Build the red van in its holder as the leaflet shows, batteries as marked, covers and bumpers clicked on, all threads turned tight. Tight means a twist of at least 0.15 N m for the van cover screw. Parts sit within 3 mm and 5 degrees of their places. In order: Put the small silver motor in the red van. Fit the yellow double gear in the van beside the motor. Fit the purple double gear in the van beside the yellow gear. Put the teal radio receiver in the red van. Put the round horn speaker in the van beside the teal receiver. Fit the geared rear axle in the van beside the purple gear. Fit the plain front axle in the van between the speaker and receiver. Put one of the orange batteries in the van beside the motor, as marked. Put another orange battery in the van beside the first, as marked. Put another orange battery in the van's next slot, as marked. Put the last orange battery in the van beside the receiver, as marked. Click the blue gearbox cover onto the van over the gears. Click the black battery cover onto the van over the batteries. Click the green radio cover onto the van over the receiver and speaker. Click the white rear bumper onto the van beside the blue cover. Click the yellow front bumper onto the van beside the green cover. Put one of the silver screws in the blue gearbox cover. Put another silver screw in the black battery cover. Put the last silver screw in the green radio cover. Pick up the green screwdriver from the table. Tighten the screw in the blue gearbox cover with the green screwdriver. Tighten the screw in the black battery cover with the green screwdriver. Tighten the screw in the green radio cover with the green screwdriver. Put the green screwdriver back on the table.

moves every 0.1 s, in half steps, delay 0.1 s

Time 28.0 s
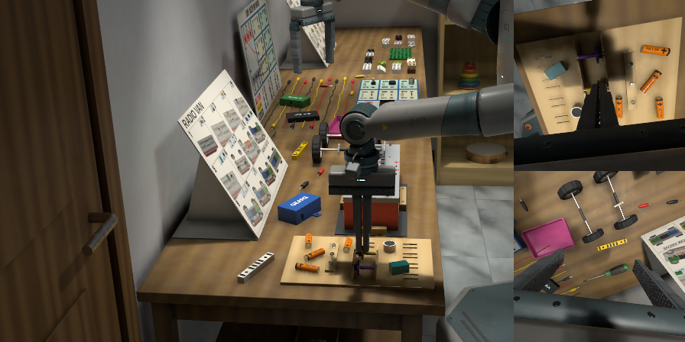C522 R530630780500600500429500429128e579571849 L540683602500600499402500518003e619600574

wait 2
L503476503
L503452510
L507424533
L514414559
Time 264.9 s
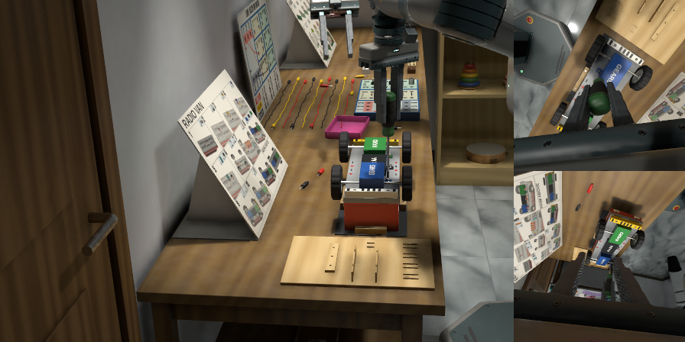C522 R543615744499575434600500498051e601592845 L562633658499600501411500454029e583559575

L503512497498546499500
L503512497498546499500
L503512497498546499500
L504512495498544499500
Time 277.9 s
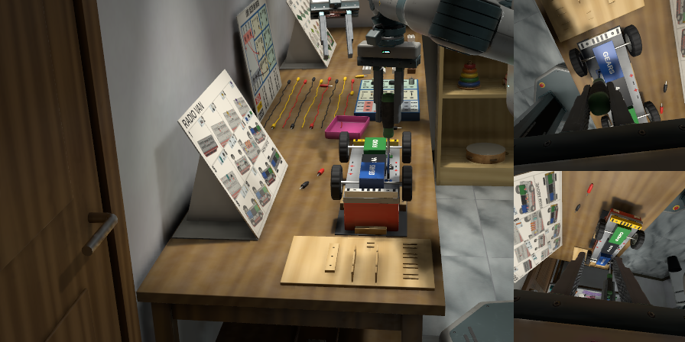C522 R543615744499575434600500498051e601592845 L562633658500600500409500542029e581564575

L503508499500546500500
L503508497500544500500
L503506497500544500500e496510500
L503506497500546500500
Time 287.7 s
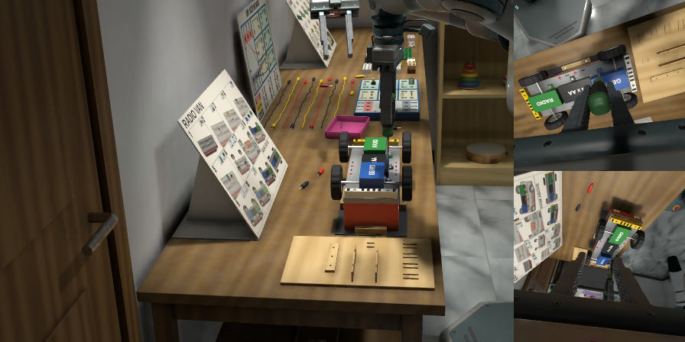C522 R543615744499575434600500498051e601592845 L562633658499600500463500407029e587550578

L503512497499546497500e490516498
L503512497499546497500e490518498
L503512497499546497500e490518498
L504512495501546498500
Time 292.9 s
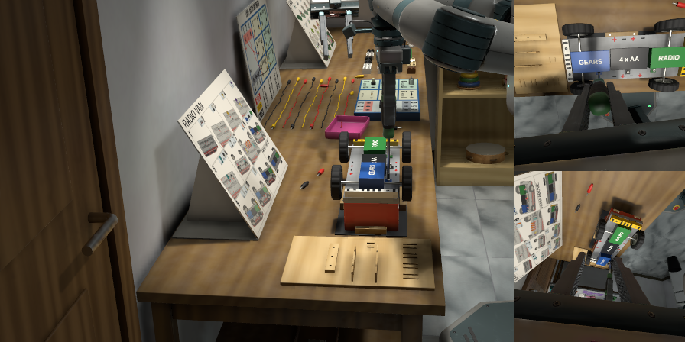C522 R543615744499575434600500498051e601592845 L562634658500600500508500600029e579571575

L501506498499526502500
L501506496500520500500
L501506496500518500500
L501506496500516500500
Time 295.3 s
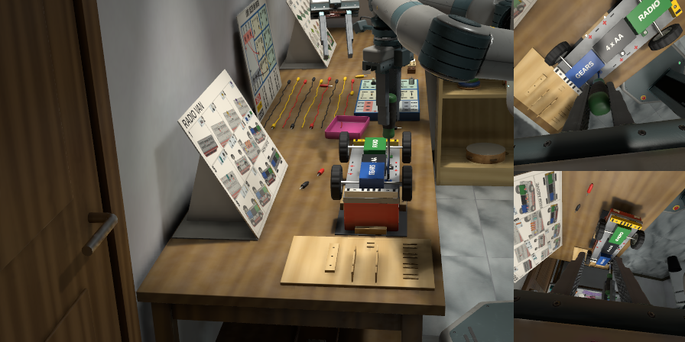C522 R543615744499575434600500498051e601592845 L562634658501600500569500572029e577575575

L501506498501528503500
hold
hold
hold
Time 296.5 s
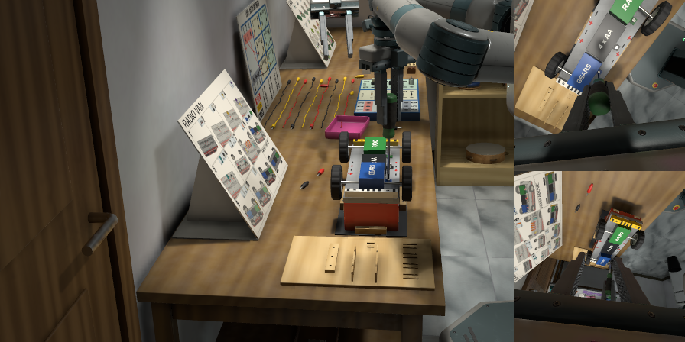C522 R543615744499575434600500498051e601592845 L562634658500600500586500552029e576577575

L499506497502516501500e501502498
L499506497502528501500
L501506498501526503500
L501506498501516503500
hold
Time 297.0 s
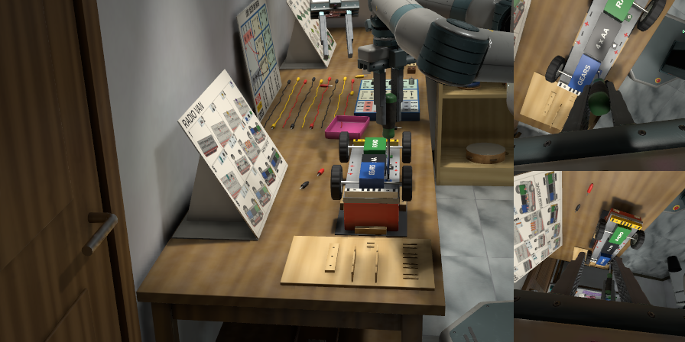C522 R543615744499575434600500498051e601592845 L562634658501600500590499544029e576577575

hold
hold
L501496498501496503500
L501486498501492503500
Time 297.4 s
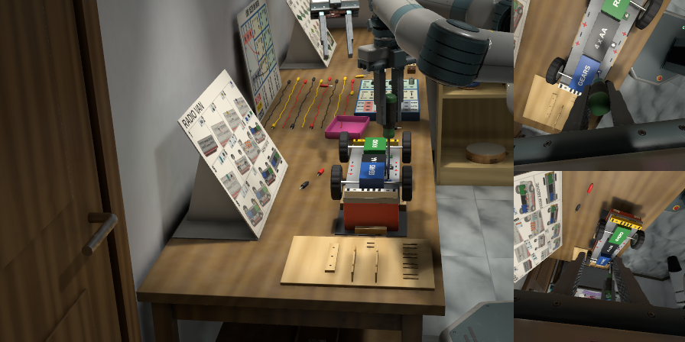C522 R543615744499575434600500498051e601592845 L562634658501600500592499540029e576577575

L501480498501492503500
L501478498499488502500
L503486499500454500500
L503494499500412500500e506480502
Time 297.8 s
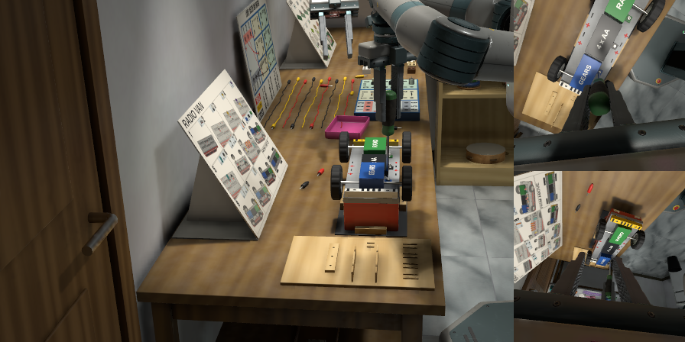C522 R543615744499575434600500498051e601592845 L562631658500600500589500545029e577575575

L503498499500382500500
L503498499500370500500e511470500
L503498499500368500500
L503496499500368500500e513466500
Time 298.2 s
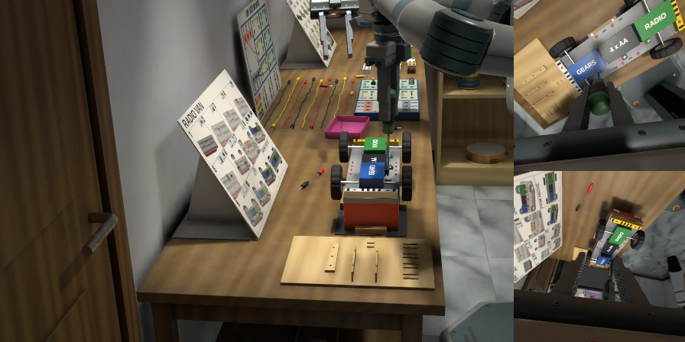C522 R543615744499575434600500498051e601592845 L562631658500600500549500587029e578571575

L503498499500368500500
L503498499500366500500
L503498499500366500500e512470502
L503498499500366500500
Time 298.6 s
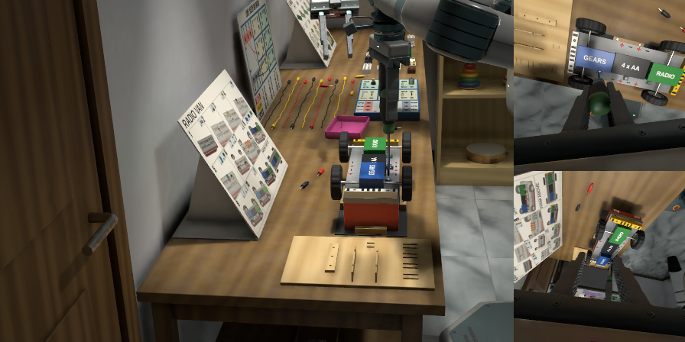C522 R543615744499575434600500498051e601592845 L562631658500600500482500598029e580566575

L503498499500368500500
L503498499500368500500e511468506
L503498499500368500500
L503498499500366500500e514462509
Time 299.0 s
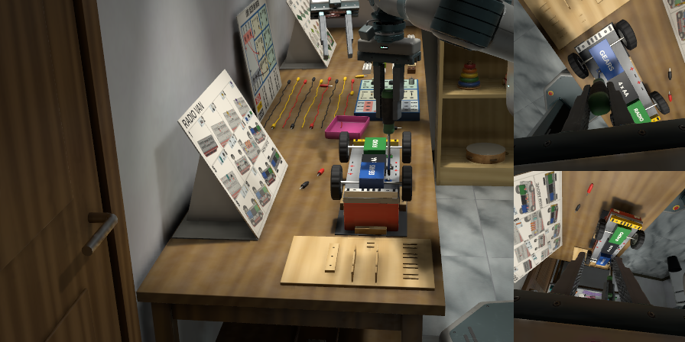C522 R543615744499575434600500498051e601592845 L562631658500600500412500547029e583561575

L503498499500366500500
L503498499500366500500
L500496500500368500500e515464512
L503498499500368500500
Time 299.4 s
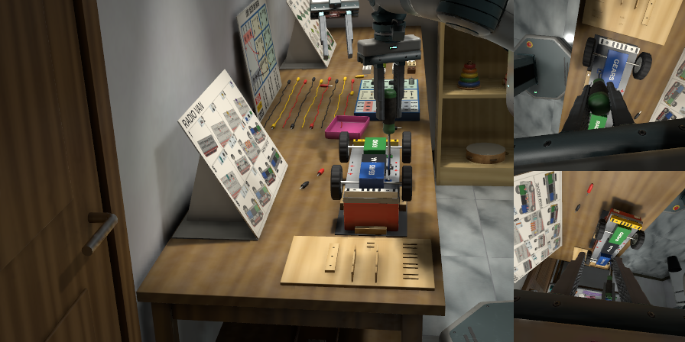C522 R543615744499575434600500498051e601592845 L562631658500600500405500470029e585554576

L502496501500366500500
L503498499500366500500e516460514
L503498499500366500500
L503498499500368500500
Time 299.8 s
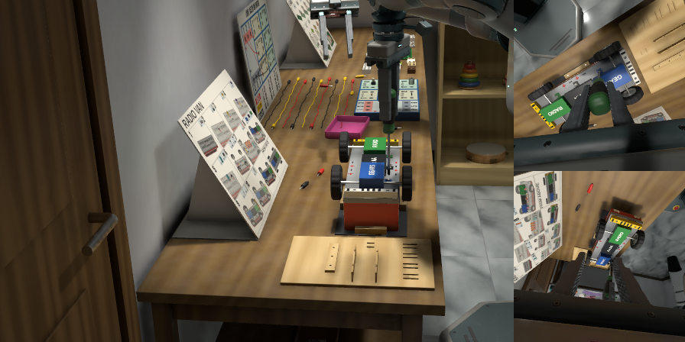C522 R543615744499575434600500498051e601592845 L562631658500600500455500411029e588548578

L503498499500368500500e518458520
L501498498500374500500
L501498498500410500500
hold
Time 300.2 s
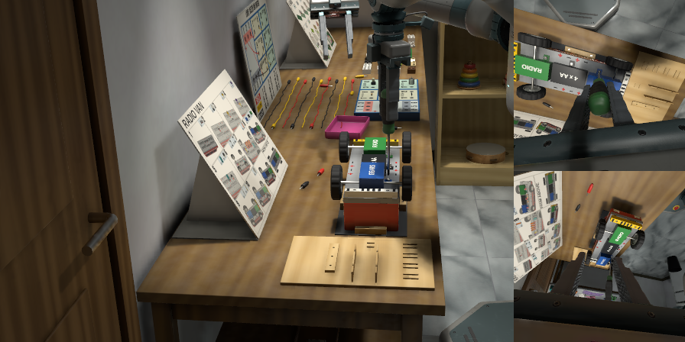C522 R543615744499575434600500498051e601592845 L562631658500600500532500405029e592540582

hold
L503498499
hold
hold
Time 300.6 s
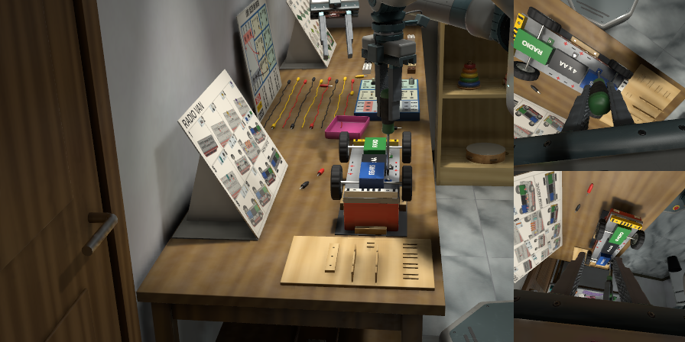C522 R543615744499575434600500498051e601592845 L562631658500600500550500413029e593538582

L503504499
L503512499500498500500
L503516499
L503514499
L503510499
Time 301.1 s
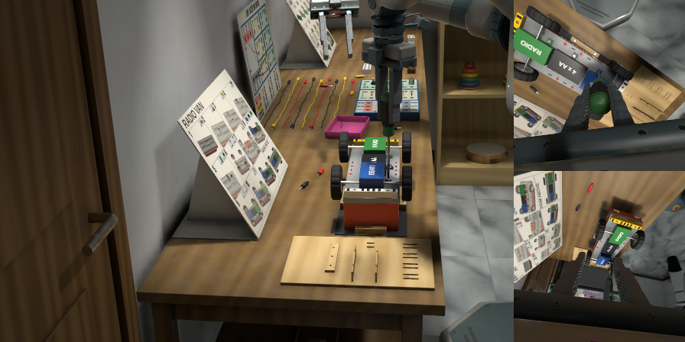C522 R543615744499575434600500498051e601592845 L562633658501600500551500414029e592539583

L502508501
hold
L502506501502500501500
hold
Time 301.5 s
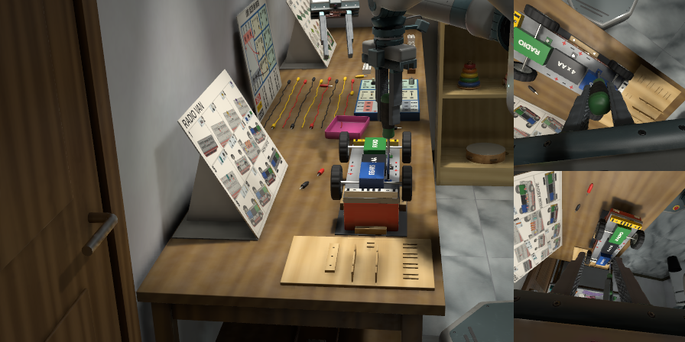C522 R543615744499575434600500498051e601592845 L562634658500600499551499414029e591539583

hold
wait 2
L501506496504516501500
L501506496504530501500
L501506496502540501500e494518487
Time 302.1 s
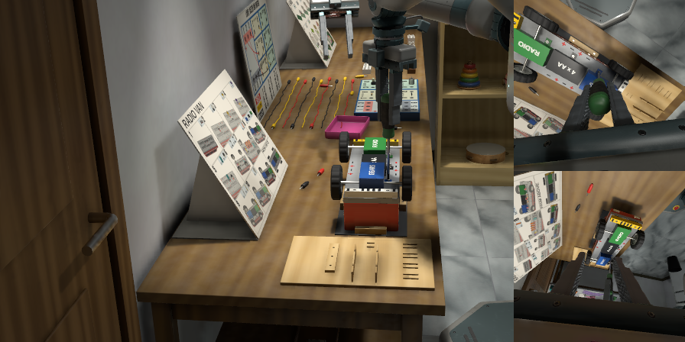C522 R543615744499575434600500498051e601592845 L562634658500600499547499412029e591539583

L501506498502542501500
L501506498502544501500
L501506498502544501500
L501506498502544501500
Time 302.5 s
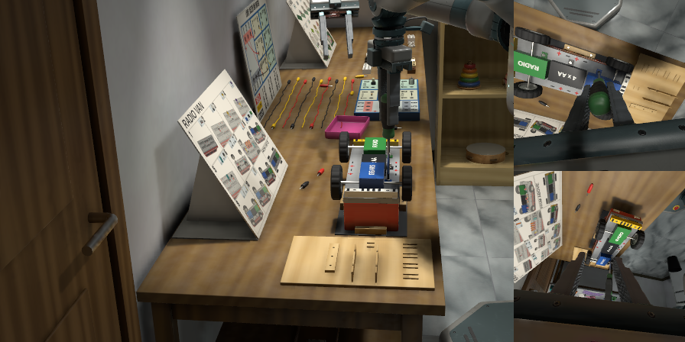C522 R543615744499575434600500498051e601592845 L562634658500600499524499403029e590542581

L501506498502544501500e489518494
L501506498502544501500
L501506498500542500500
L501506498500530500500
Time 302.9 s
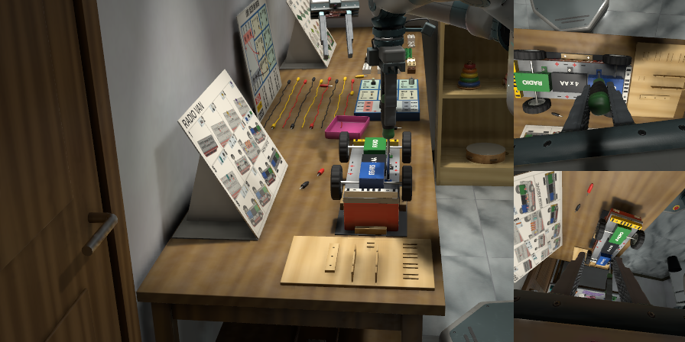C522 R543615744499575434600500498051e601592845 L562634657500600500499500400029e589544580

L501506498502518501500
hold
hold
hold
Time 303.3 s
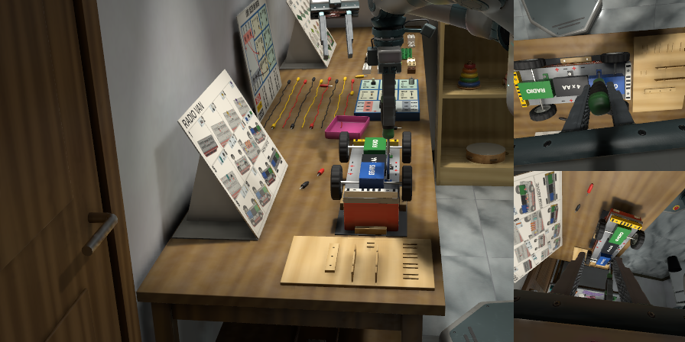C522 R543615744499575434600500498051e601592845 L562634657500600500489500401029e589545579

L502506501500514500500
L500506500500530500500
L500506500500540500500
L501506498502544501500e493516495
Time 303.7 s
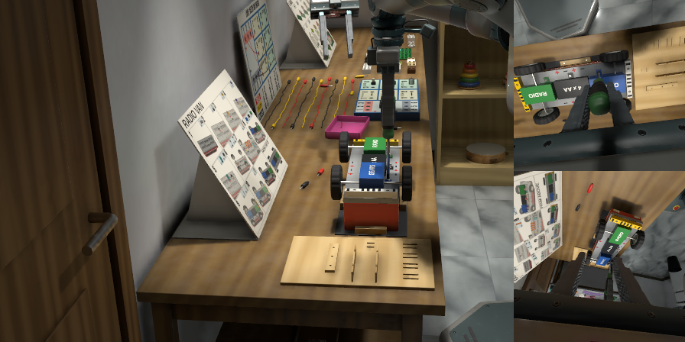C522 R543615744499575434600500498051e601592845 L562634658500600499479499402029e588546580

L501506498502544501500
L503506499502546501500
L503506499502546501500
L501506498502546501500
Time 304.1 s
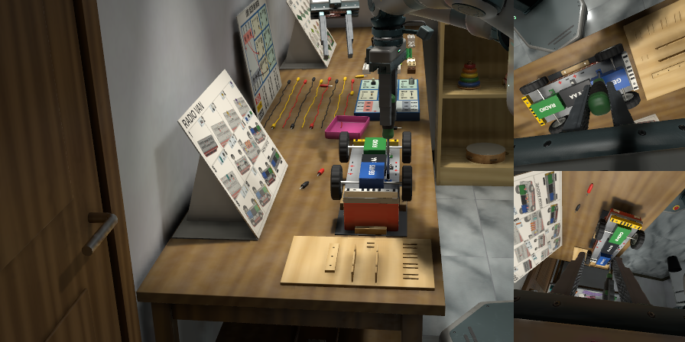C522 R543615744499575434600500498051e601592845 L562634658500600499455499411029e587548579

L501506498502544501500
L501506498502544501500
L503506499502544501500e492516497
L502506501500546500500
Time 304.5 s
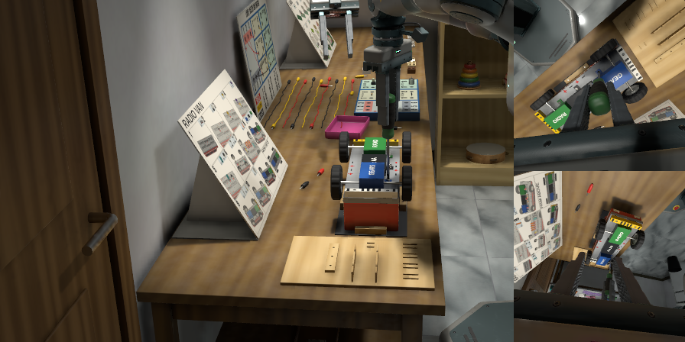C522 R543615744499575434600500498051e601592845 L562634658500600500433500425029e586551578

L502506501500546500500
L502506501500546500500
L501506498502546501500
L501506498502544501500
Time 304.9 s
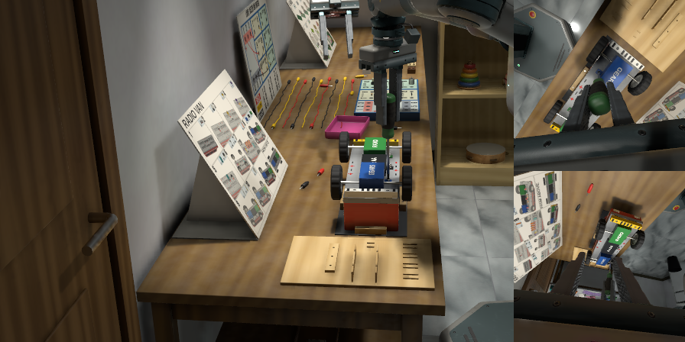C522 R543615744499575434600500498051e601592845 L562634658500600499418500443029e585552578

L503506499502544501500e495516496
L503506499502544501500
L503506499502546501500
L503506499502546501500
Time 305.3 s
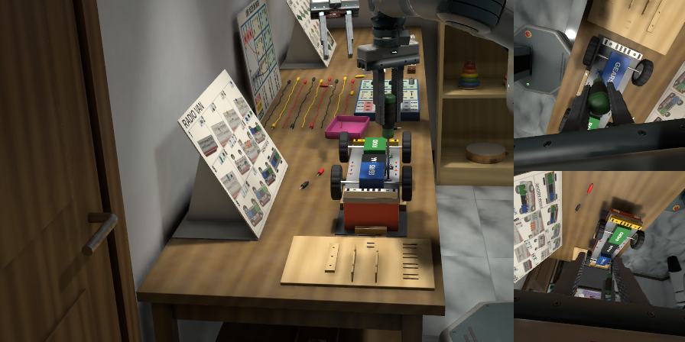C522 R543615744499575434600500498051e601592845 L562634658500600499405500469029e585554577

L503506499502546501500
L503506499502544501500
L502506501500544500500e492514499
L500506500500546500500
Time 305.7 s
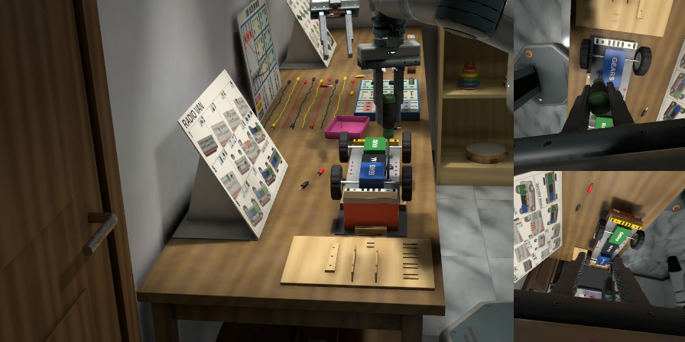C522 R543615744499575434600500498051e601592845 L562634658500600500400500494029e584557576

L500506500500546500500
L503506499502546501500
L503506499502544501500
L503506499502544501500e495514496
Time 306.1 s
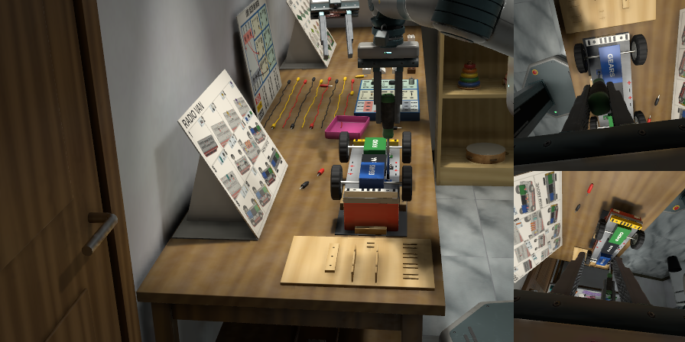C522 R543615744499575434600500498051e601592845 L562634658500600499402500518029e583559576

L501506498503546499500
L503506499502546501500
L503506499502546501500
L503506499500542500500
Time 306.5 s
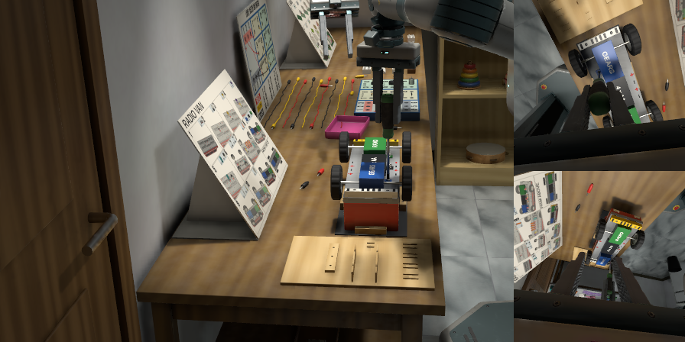C522 R543615744499575434600500498051e601592845 L562634658500600500411500545029e582560576

L503506499500530500500
hold
L503506499
hold
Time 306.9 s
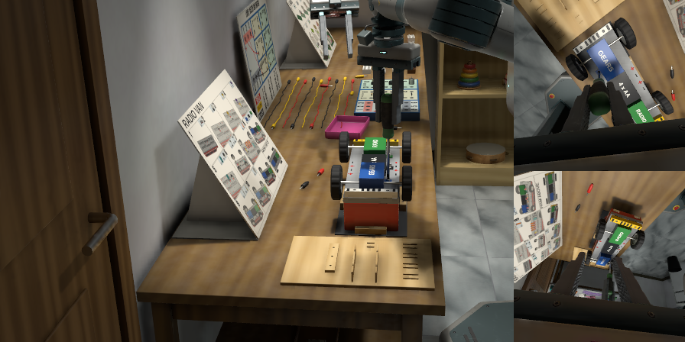C522 R543615744499575434600500498051e601592845 L562634658500600499419500559029e581562576

hold
L503506499502516501500
L503506499502530501500e499508497
L503506499502542501500
L503506499501544498500
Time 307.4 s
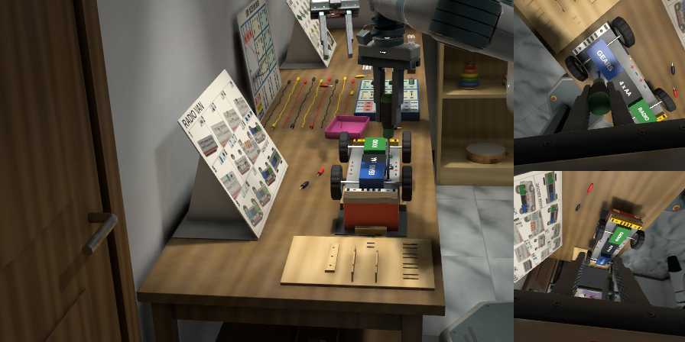C522 R543615744499575434600500498051e601592845 L562634658500600499424500565029e581562576

L503506499501546498500
L503506499500546500500
L503506499502546501500
L503506499502544501500
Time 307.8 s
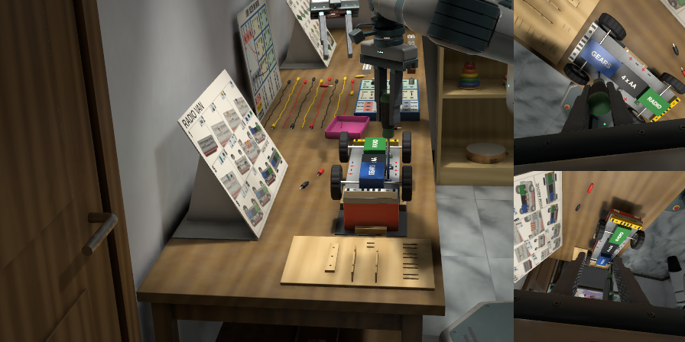C522 R543615744499575434600500498051e601592845 L562634658500600499443500582029e581564576

L503506499502544501500
L503506499500544500500e494514498
L503506499500546500500
L503506499500546500500
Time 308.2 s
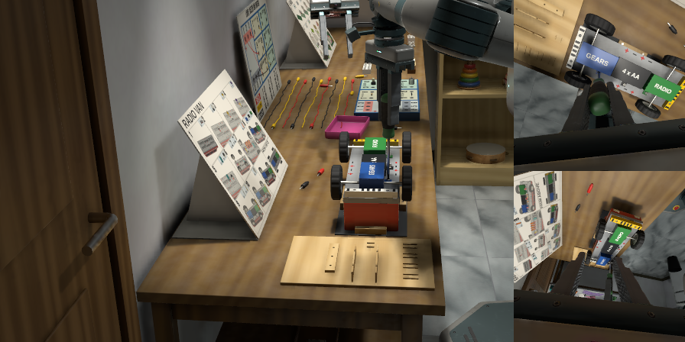C522 R543615744499575434600500498051e601592845 L562634658500600500466500594029e580566575

L503506499500546500500
L503506499502546501500e497514497
L503506497503546499500
L503506497502544501500
